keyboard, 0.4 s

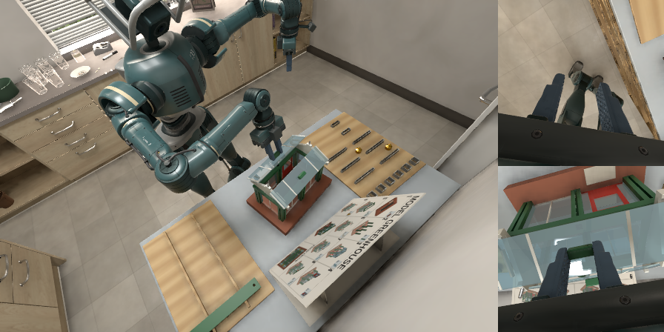R 9 621 489, 21 96 -21, 70 1 72, 29. L 94 549 892, 0 100 0, -9 0 -100, 40. Base. Camera 1641, -11 81 58, 99 13 0

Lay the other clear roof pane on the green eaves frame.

R> d6 f18 s6 x29
